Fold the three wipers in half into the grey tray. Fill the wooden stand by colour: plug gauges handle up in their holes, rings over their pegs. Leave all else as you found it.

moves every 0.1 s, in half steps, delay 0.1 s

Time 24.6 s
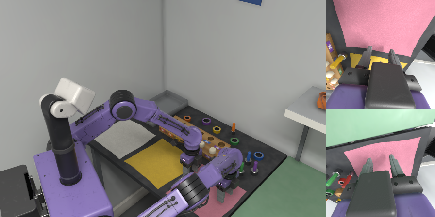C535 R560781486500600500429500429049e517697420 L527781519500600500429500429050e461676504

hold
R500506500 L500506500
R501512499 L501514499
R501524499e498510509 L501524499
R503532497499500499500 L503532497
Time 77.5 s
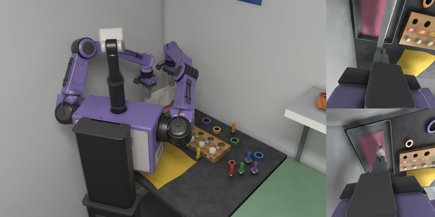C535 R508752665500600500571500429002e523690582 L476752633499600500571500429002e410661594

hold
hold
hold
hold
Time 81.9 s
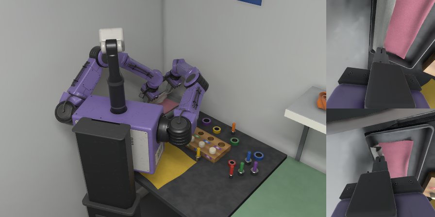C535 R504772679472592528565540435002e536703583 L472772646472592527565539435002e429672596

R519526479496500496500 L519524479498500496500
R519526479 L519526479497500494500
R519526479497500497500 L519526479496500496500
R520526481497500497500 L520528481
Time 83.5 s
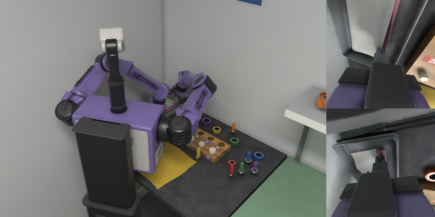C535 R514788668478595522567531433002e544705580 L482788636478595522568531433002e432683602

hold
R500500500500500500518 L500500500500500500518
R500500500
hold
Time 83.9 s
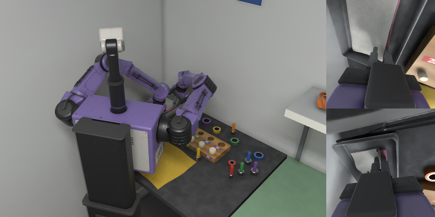C535 R514788668478595522567531433020e544705580 L482788636478595522568531433020e432683603

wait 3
R501494499 L500494497
R503488497500500497500 L501488496499500499500
R503476494498500496500 L503478494
R504468493e496470496 L504468493497500497500
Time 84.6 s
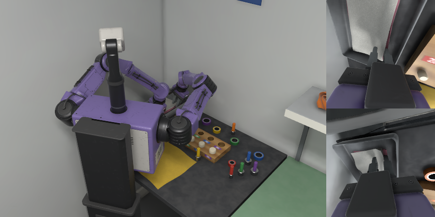C535 R514787668478595522568531433020e544703580 L482787636478595522568531433020e431682602

R504460490496500496500e495466493 L505460491496500496500
R504456487496500496500 L504456490496500496500
R502454486494500495500 L501452487496500496500
R499452486494500495500 L499452486496500496500
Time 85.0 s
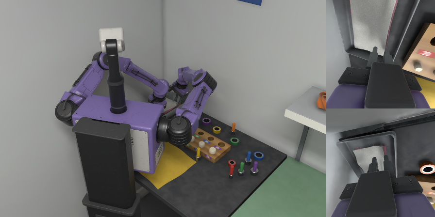C535 R515780666481596520568528433020e544697579 L483780634480596520568528433020e428678601

R498452485494500495500 L496452483494500495500
R495452485494500495500 L495452485494500495500
R497454486496500496500 L494456486493500496500
R495460487496500496500 L497462486494500497500
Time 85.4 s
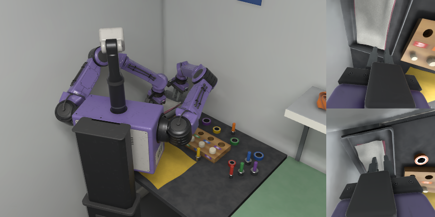C535 R515772664484597517569524432020e543692577 L483772632483597517569524432020e424673600

R495470487 L497470489e479488499
R497476492497500497500 L497478492497500497500e483492501
L498486496499500499500e487496502
hold
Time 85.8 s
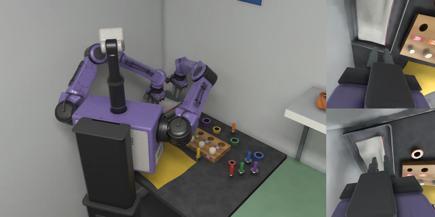C535 R514767662485598515569521431020e543689576 L482767630485598515569521431020e421671600

hold
L500500500
hold
hold
B497500498
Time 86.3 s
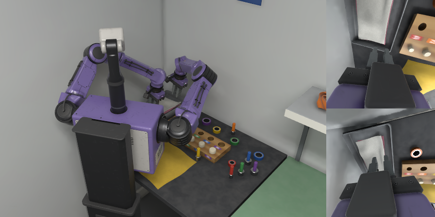C535 R514767662486598515570521431020e543689576 L482767630485598514569521431020e421671600

B488500492
B475500484
B462501475
R501492490 B451501467
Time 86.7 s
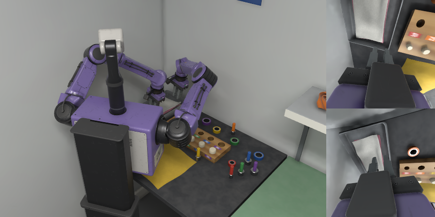C535 R517767654486598515567520429020e542689563 L484767623485598514567520429020e421671592

B443502463
L500498497 B438502460
B436502459
B437502460
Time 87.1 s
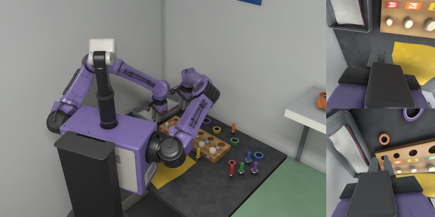C535 R524767621488598517559521422020e539689528 L487767594487598516559521422020e422671571

B442502462
L500500500 B450502467
R500502503 B460501475
B472501484
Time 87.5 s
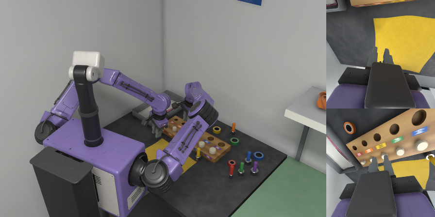C535 R527766590490598518550521416020e533689498 L488766566489598518550521416020e421671552

R499504507 L499502507 B485500492
hold
hold
hold
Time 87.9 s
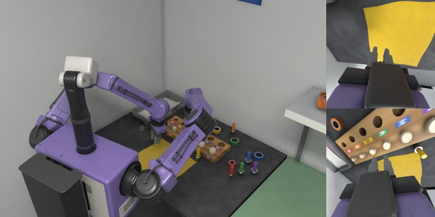C535 R527766583490598518548521415020e531689493 L487766561490598518548521415020e420671549

hold
hold
R498500493500504500540 L496500499500504500540
R500504492497508500540 L494504500497508500540
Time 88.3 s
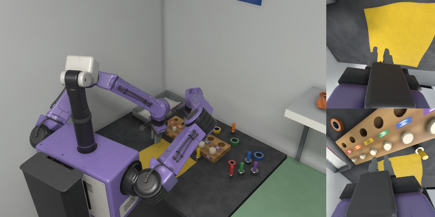C535 R527766584490598518548521415020e531689493 L487766561489598518548521415020e420671549

R499506483497516500532 L490506502497516500538
R499508475497522500500 L484508499497522500500
R497508465496528502500 L479510499496528502500
R496510461494532500500 L477510501494532500500
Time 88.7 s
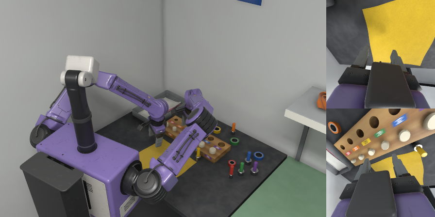C535 R527768581492598518540520410064e532687491 L485768561491598517540520410064e417671551

R495512458493536502500 L478512504493536502500
R495512455493536502500 L478512507494536500500
R492512452493536502500 L479512508494536500500e469514534
R492512449494536500500 L480512506494536500500
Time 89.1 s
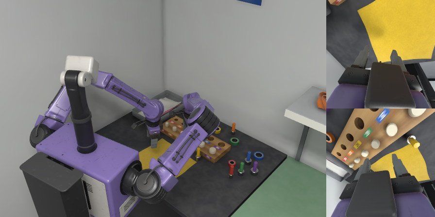C535 R526770573494599516521517404064e533683487 L481770562494599516521517404064e412672556

R491512448494536500500 L483512509493536502500
R489512447493536502500 L483514512493536502500
R487512447493536502500e492470479 L485514513493536502500
R485512445493536502500 L486512512494536500500
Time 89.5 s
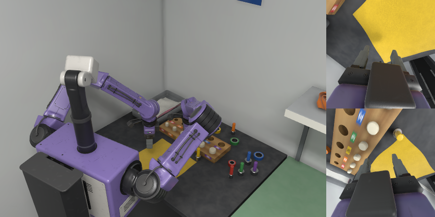C535 R524772565497599513500513401064e534678483 L479772564496599513500513401064e407675561

R482512446493536502500 L489512512494536500500
R479510446492536500500 L492512512494536500500
R479512446492536500500 L495512512494536500500
R478512447493534502500 L496512510493534502500
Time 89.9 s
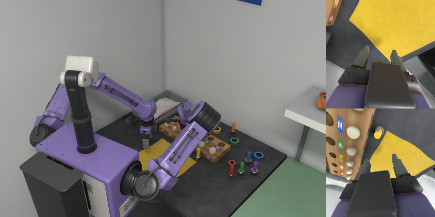C535 R522774556499599510479509403064e532673480 L477774566499600510479509403064e404679565

R474512449493534502500 L496512510494534500500e484528523
R473512450493536502500 L496512507494536500500e484530523
R471512452494536500500 L497512506494536500500
R470512453494536500500 L499512504494536500500
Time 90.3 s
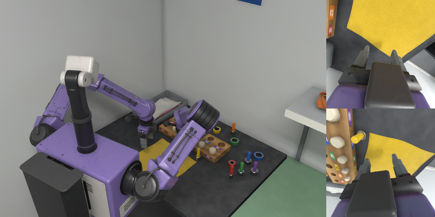C535 R517776547500600506459506409064e530670478 L476776567500600506459506409064e401684569

R471512454493536502500e477478498 L500512503493536502500
R471512457493536502500e477480501 L500512500493536502500
R473510461493532502500 L501512499494532500500
R475510468494528500500 L501510499496528499500
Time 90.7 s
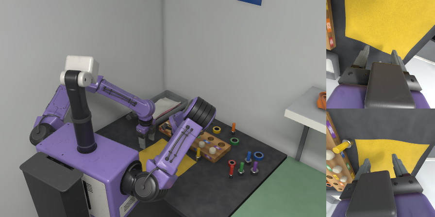C535 R513778539500600503441502419064e526666477 L476778567500600502441502419064e400688571

R481508474494522500500 L500508497497522500500
R487506482497518500500 L500506497497518500500
R491504489
hold
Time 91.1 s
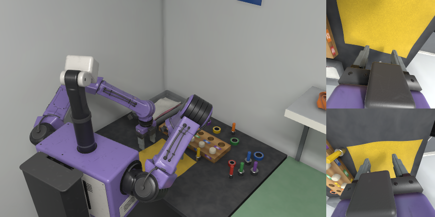C535 R509779535500600500431501428064e525665478 L476779567500600500431500428064e400690572

R499500499
hold
hold
R499506499 L500508500
R499516499499502501500 L501516501500502500500
